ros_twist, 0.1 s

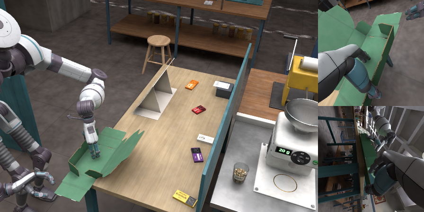R 507 -290 782, 92 16 -36, 4 88 48, 45, tips 21 25 153, 30 91 155, 6 91 154. L 568 35 821, -19 16 -97, -76 60 25, 117, tips 23 8 153, 30 -130 153, 6 -130 155. Base. Camera 1396 -1086 2135, -27 75 -60, 93 36 3

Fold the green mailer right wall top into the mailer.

right_twist: {linear: {x: 0.014, y: -0.022, z: -0.087}, angular: {x: -0.46, y: -0.21, z: 0.38}}
right_gripper: {position: 0.046}
right_thumb: {thumb_x: 0.000, thumb_y: 0.000, thumb_z: 0.000}
right_index: {index_x: 0.000, index_y: 0.000, index_z: 0.000}
right_middle: {middle_x: 0.000, middle_y: 0.000, middle_z: 0.000}
left_twist: {linear: {x: 0.000, y: 0.000, z: 0.000}, angular: {x: 0.00, y: 0.00, z: 0.00}}
left_gripper: {position: 0.119}
left_thumb: {thumb_x: 0.000, thumb_y: 0.000, thumb_z: 0.000}
left_index: {index_x: 0.000, index_y: 0.000, index_z: 0.000}
left_middle: {middle_x: 0.000, middle_y: 0.000, middle_z: 0.000}
cmd_vel: {linear: {x: 0.000, y: 0.000}, angular: {z: 0.00}}
